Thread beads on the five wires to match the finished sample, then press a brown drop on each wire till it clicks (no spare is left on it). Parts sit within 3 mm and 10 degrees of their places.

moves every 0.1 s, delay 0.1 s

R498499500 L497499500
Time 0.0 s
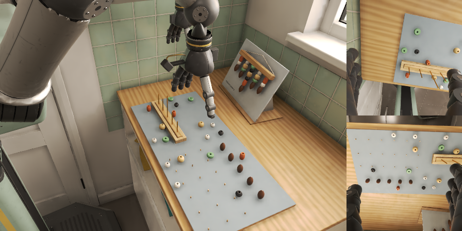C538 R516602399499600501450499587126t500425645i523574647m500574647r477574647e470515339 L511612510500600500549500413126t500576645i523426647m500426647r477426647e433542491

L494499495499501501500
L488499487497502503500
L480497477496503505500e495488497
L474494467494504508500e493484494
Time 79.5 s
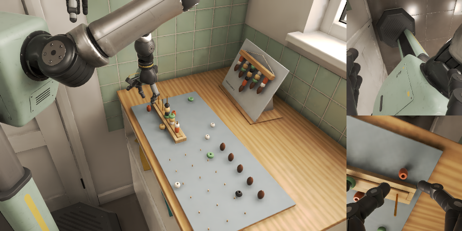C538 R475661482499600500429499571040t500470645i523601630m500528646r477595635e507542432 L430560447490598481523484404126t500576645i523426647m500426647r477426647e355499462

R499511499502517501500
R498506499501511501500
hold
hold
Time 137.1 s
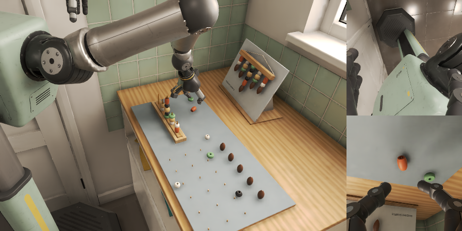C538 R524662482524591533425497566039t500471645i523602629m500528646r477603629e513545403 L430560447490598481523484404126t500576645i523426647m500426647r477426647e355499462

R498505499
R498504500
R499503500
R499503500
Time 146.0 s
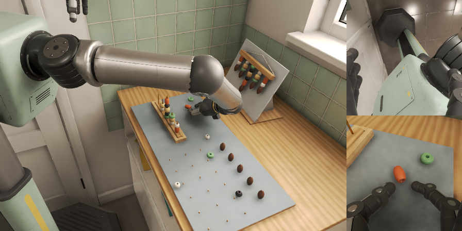C538 R526674481448556565573490567022t500478645i523595636m500518646r477595635e518579389 L430560447490598481523484404126t500576645i523426647m500426647r477426647e355499462

Rt500496500i500504497r500503497
Ri500503498
Ri500504496
Ri500503497m500501500r500501499
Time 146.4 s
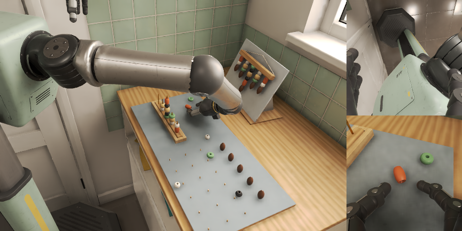C538 R526674481448556565573490567038t500471645i523600632m500527646r477601630e518579389 L430560447490598481523484404126t500576645i523426647m500426647r477426647e355499462

Ri500504496r500501499
Ri500504496
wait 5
R498496499
R499491498
R499483498500501500500
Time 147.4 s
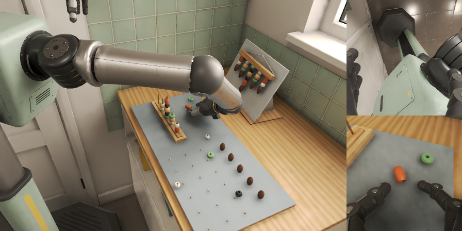C538 R526673481448556565573490567039t500471645i523599633m500527646r477602629e518579389 L430560447490598481523484404126t500576645i523426647m500426647r477426647e355499462

R499476498
R498477499
hold
hold
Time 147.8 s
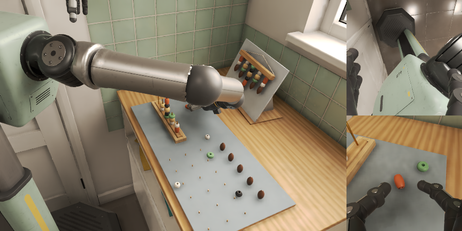C538 R526666481449556566574489566039t500471645i523599633m500527646r477602629e516581381 L430560446490598481523484404126t500576645i523426647m500426647r477426647e355499462

R499499498
hold
hold
R498497499495496495500t500499500m500501500
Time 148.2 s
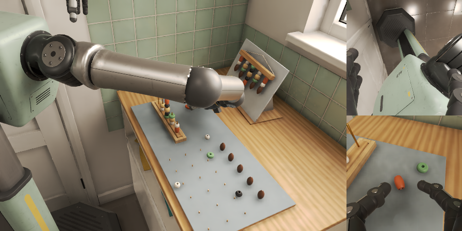C538 R526665481449556565574490567039t500471645i523599633m500527646r477602629e516582381 L430560447490598481523484404126t500576645i523426647m500426647r477426647e355499462

R498497500490492490500
R497496502488490489500
R497497501488491489500
R497497501489491487500
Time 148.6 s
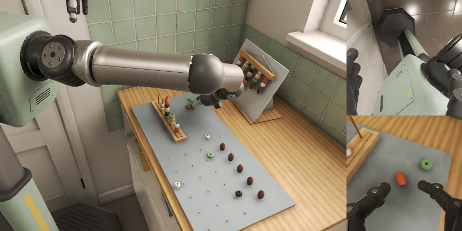C538 R525665481450568553566491575040t500470645i523599633m500528646r477602629e518574388 L430560446490598481523484404126t500576645i523426647m500426647r477426647e355499462

R497498500490491487500
R498497500490491487500e497469532
R498498501490490487500
R497497502491490487500
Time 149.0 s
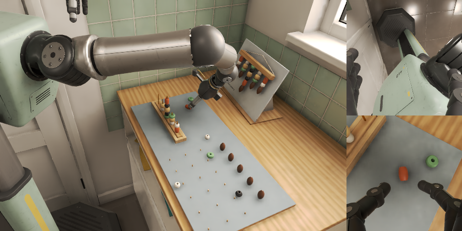C538 R525665482458584534553492584040t500470645i523599633m500528646r477602629e518562400 L430560446490598481523484404126t500576645i523426647m500426647r477426647e355499462

R496498501492491486500
R497498501492491485500
R497498500493491485500
R496499501494491485500
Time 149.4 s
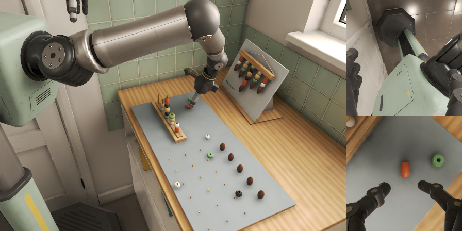C538 R525665482473595518539494592040t500470645i523599633m500528646r477602629e515551412 L430560447490598481523484404126t500576645i523426647m500426647r477426647e355499462

R496499500494491485500
R496498501494491485500
R497498500495492486500
R498499500497495491500
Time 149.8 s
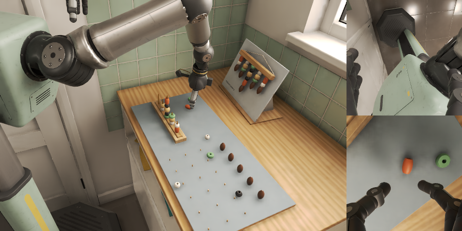C538 R524665482490599507527496596040t500470645i523599633m500528646r477602629e511544421 L430560446490598481523484404126t500576645i523426647m500426647r477426647e355499462

hold
R499499499
hold
hold
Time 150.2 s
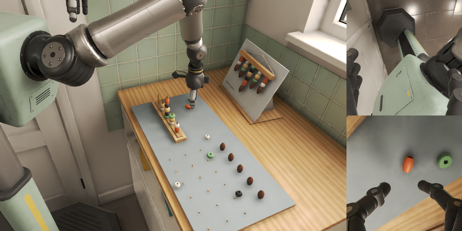C538 R524665483500600503520497598040t500470645i523599633m500528646r477602629e509542424 L430560447490598481523484404126t500576645i523426647m500426647r477426647e355499462

hold
R497494500499504494500t500502500i500504497m500497500
R496490500497508487500t500505499i500502498m500492498r500497503
R493490503496510485500t500501500i500503497m500498500r500500501
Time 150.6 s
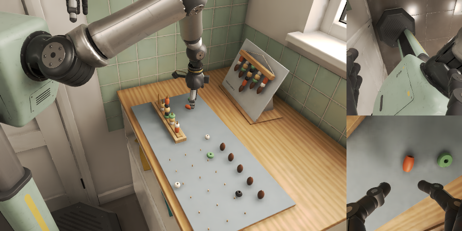C538 R524665482501600503521497598040t500470645i523599633m500528646r477602629e509541425 L430560447490598481523484404126t500576645i523426647m500426647r477426647e355499462

R489493505496511486500i500502498m500502500e489497528
R487500507495511486500m500504501r500501499e490507534
R486507508494511486500e488514541
R488510508494511486500r500502498e486519544
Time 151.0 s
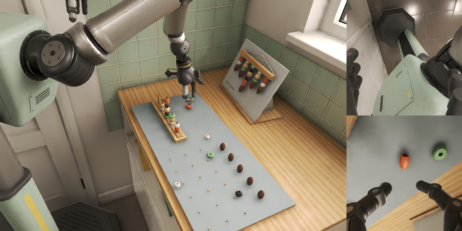C538 R521662485525597493537497593036t500472645i523602630m500526646r477601631e504539436 L430560447490598481523484404126t500576645i523426647m500426647r477426647e355499462

R490508507494510487500e486520540
R493504503496506492500e490514525
hold
hold
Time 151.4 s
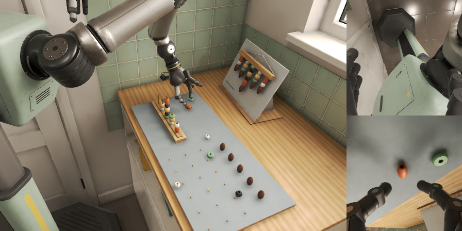C538 R518666487539590481549497587037t500472645i523602629m500527646r477601631e499546452 L430560447490598481523484404126t500576645i523426647m500426647r477426647e355499462

hold
hold
hold
hold
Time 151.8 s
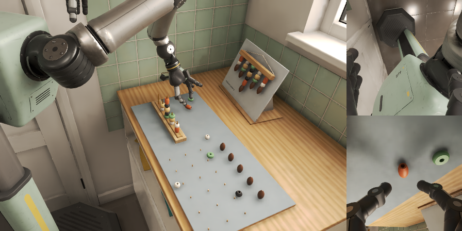C538 R518666487539590481549497587037t500472645i523602629m500527646r477601631e499546452 L430560446490598481523484404126t500576645i523426647m500426647r477426647e355499462

R499499500
R499499500
hold
hold
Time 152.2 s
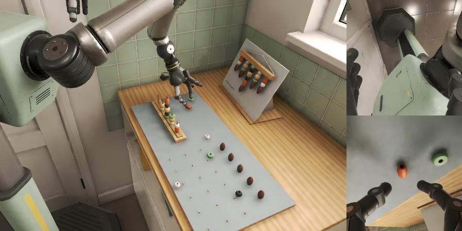C538 R518666487539590481549497587037t500472645i523602629m500527646r477601631e499546452 L430560447490598481523484404126t500576645i523426647m500426647r477426647e355499462

hold
R499508499r500502498e505512501
R500517498t500503500i500499501m500495499r500501499e508521502
R501518497t500501500i500501500m500499500r500502498e506519503
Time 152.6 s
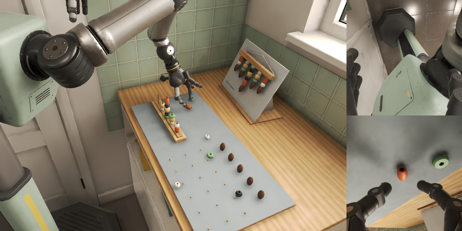C538 R518668487539590481549497587037t500472645i523602629m500527646r477600631e499548452 L430560447490598481523484404126t500576645i523426647m500426647r477426647e355499462

R500513499t500501500m500498500
R498506500t500504499i500498502m500494499r500501499
R498501500t500501500i500499500m500499500r500503497
Rt500504499i500499500m500494499r500502498
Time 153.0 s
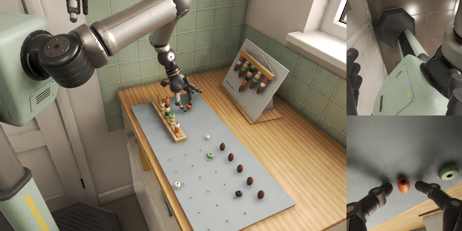C538 R518674487539590481549497587031t500474644i523601630m500522646r477599632e501553453 L430560447490598481523484404126t500576645i523426647m500426647r477426647e355499462

R499499499t500499501i500502498m500503501r500504496
Ri500502498
Ri500502498r500503498
Ri500503498
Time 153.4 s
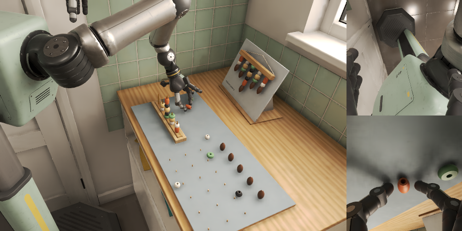C538 R518673487539590481549497587031t500475645i523598633m500524647r477599632e501554453 L430560447490598481523484404126t500576645i523426647m500426647r477426647e355499462

R500499498i500503498r500504497
Ri500504496r500502498
R499499499i500503497
Ri500504497r500501499
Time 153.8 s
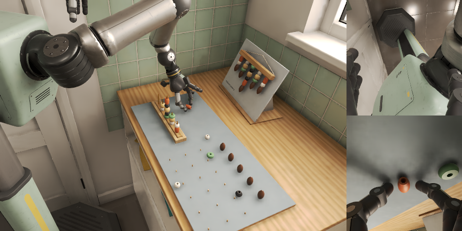C538 R518673487539590481549497587032t500474645i523600632m500525647r477602629e501553453 L430560447490598481523484404126t500576645i523426647m500426647r477426647e355499462

Rt500499500i500503498
R499500499t500503500i500503497m500496500r500502498
R499502499t500507500m500493500
R499503499t500510500m500490500
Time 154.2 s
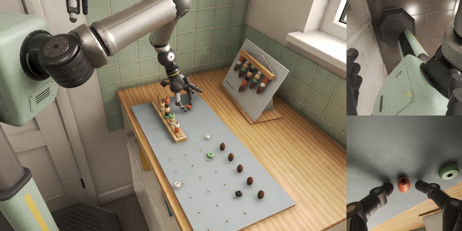C538 R518673487539590481549497587030t500475645i523601631m500523647r477601631e501553453 L430560446490598481523484404126t500576645i523426647m500426647r477426647e355499462

R500503500t500502500i500502498m500498500
Rt500506499i500501499m500493498r500501499
Rt500510497i500498501m500489496r500498502
R501501501t500512496i500495504m500487495r500495504
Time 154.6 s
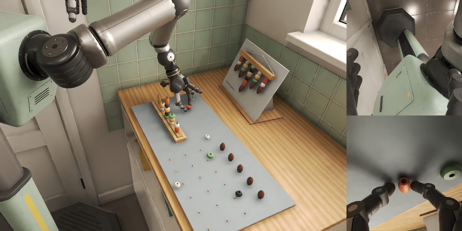C538 R518674486539590480549498587020t500477645i523599632m500515646r477599632e501554453 L430560446490598481523484404126t500576645i523426647m500426647r477426647e355499462

R501497501i500494505r500493505
R500490501t500509497i500496503r500493505
R498482499t500506499i500497502m500493498r500493505
R498482498503500503500t500503500m500496499r500493504
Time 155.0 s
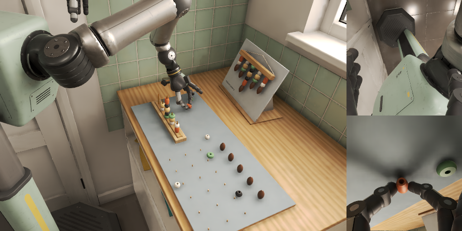C538 R519672487539590480549498587013t500481644i523592638m500512645r477592637e501553452 L431560447489598481523484404126t500576645i523426647m500426647r477426647e355499462

R499488498506500509500t500502500i500500499m500497499r500497502
R501493498508501513500i500501499r500500499
R502495498509501514500i500500499r500500499
R501495498510501514500t500504499i500497502m500495499
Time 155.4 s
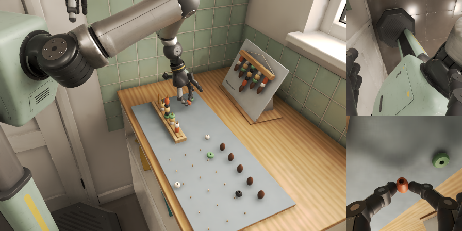C538 R518667487528595487550496587014t500481645i523590639m500513645r477587641e506549441 L430560446490598481523484404126t500576645i523426647m500426647r477426647e355499462

R500494499510501514500i500497502
R500493499510500514500r500501500
R500494498510500514500m500495498
R501495498510501514500
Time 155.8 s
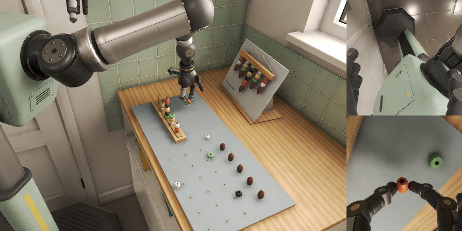C538 R519665487505600504552494585014t500481645i523588640m500513646r477588640e514552423 L430560447490598481523484404126t500576645i523426647m500426647r477426647e355499462

R501496498510501514500
R501498498511501514500
R502501497511501514500
R501503497510501514500
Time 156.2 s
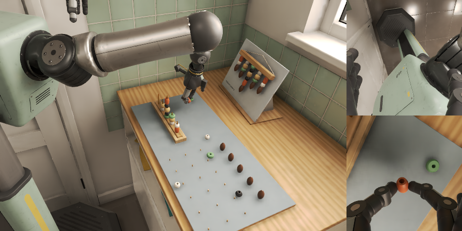C538 R519664486484597520555492583014t500481645i523587641m500513646r477588640e517559407 L430560446490598481523484404126t500576645i523426647m500426647r477426647e355499462

R500503498510501514500
R500503498510500514500
R500503498511500514500
R500503498512501513500
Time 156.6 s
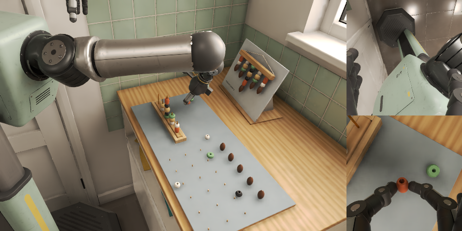C538 R519666486465587534557491582014t500481645i523587641m500513646r477588640e519567398 L430560447490598481523484404126t500576645i523426647m500426647r477426647e355499462

R500503498511501513500e500511491
R500502498511501514500
R500501499512501513500e500506497
R500506498509501510500i500501499m500493497
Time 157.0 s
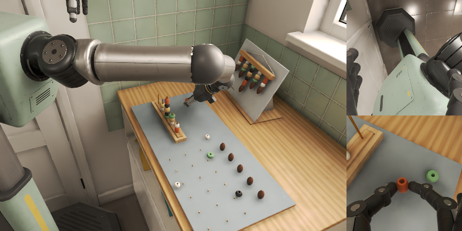C538 R520667486450571549560489579014t500481645i523587641m500513646r477588640e519573393 L430560446490598481523484404126t500576645i523426647m500426647r477426647e355499462

R499512499
R498515499501500501500i500499500m500494498r500499500e501500514
R498512500i500499500e501499513
R498507499i500501500e500501509
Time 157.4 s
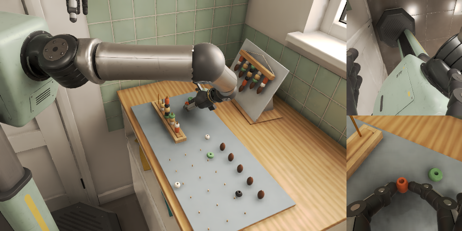C538 R520672485445565553561488578014t500481645i523587640m500513645r477587640e519574395 L430560447490598481523484404126t500576645i523426647m500426647r477426647e355499462

Ri500501500r500501500e500501504
hold
Rt500504499m500499500
R499499500t500504499i500499500m500499500r500499500
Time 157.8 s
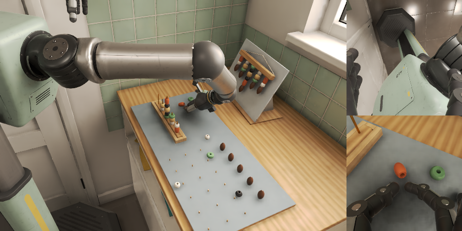C538 R520674485445565553561488578006t500484644i523588640m500508644r477588640e519573397 L430560446490598481523484404126t500576645i523426647m500426647r477426647e355499462

Rt500499501i500515489m500504503r500515489
Rt500499501m500505502
Rt500501500i500511492m500499500r500511492
Rt500499501i500504496m500504501r500504496
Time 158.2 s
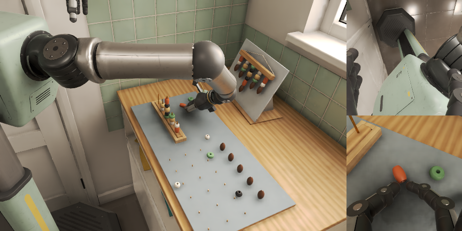C538 R520674486446565553561488578008t500485644i523600631m500511646r477600631e519573397 L430560447490598481523484404126t500576645i523426647m500426647r477426647e355499462

Rt500495501m500507501
Rt500491501m500511501
Rt500488500m500512500
Rt500485500i500502498m500511500r500502498
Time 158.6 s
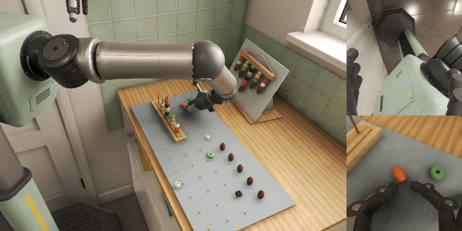C538 R520674486446565553561488578019t500481645i523599633m500518647r477599633e519573397 L430560447490598481523484404126t500576645i523426647m500426647r477426647e355499462

Rt500485500
Rt500487500i500502498r500502498
Rt500490500r500505496
Rt500492500i500502498
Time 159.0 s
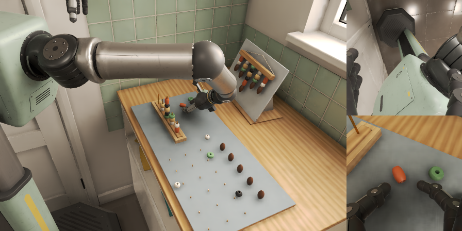C538 R520673486446565553562488578039t500470644i523597634m500527647r477597634e519573397 L430560447490598481523484404126t500576645i523426647m500426647r477426647e355499462

R498500498500500500500
Rt500496501
Rt500497501r500502498
Rt500498501i500505496
hold
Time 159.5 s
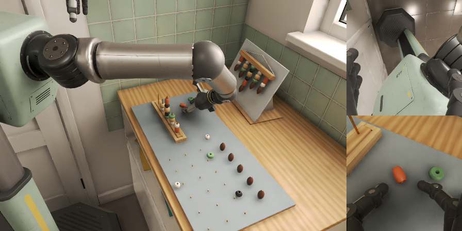C538 R520673486445565553562488578042t500467644i523595635m500527647r477601630e519573397 L430560447490598481523484404126t500576645i523426647m500426647r477426647e355499462

Rt500499502r500502498
Rt500500502i500504496
Ri500503497r500503497
R498496499t500500501i500503497
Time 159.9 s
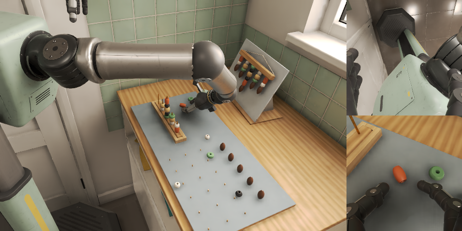C538 R520673486445565553562488578041t500468645i523600632m500527647r477601631e519573397 L430560446490598481523484404126t500576645i523426647m500426647r477426647e355499462

R499490499t500500501
R499481500t500502500
R499475499t500502499
R498481498t500502499
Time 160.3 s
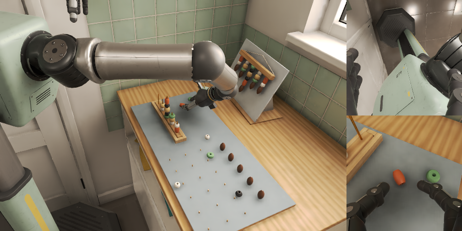C538 R520670486446565553562488578041t500469646i523599632m500527647r477601631e519572395 L430560447490598481523484404126t500576645i523426647m500426647r477426647e355499462

hold
R499498499i500504496
hold
Rt500499500m500501500
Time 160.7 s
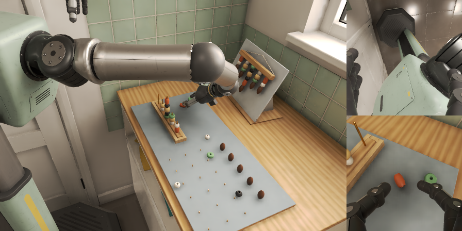C538 R520665485446565553562488578039t500470645i523599632m500527647r477601631e518572392 L430560446490598481523484404126t500576645i523426647m500426647r477426647e355499462

R498498500497497496500
R498497500493493491500
R498497501491490489500m500501500
R497498501491490488500
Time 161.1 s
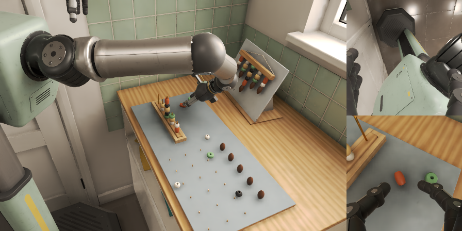C538 R520665486448572545555489583040t500470645i523599632m500528647r477601631e519568396 L430560446490598481523484404126t500576645i523426647m500426647r477426647e355499462

R497498501492491488500
R498498500492491488500
R498498500492490487500
R497498500493490487500
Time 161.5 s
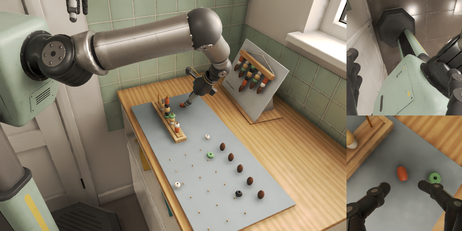C538 R520665486455584530543491590041t500470645i523599632m500528647r477601631e517557408 L430560447490598481523484404126t500576645i523426647m500426647r477426647e355499462

R497498501494491487500
R497498501494491487500
R497498501495490486500
R497499500495490486500
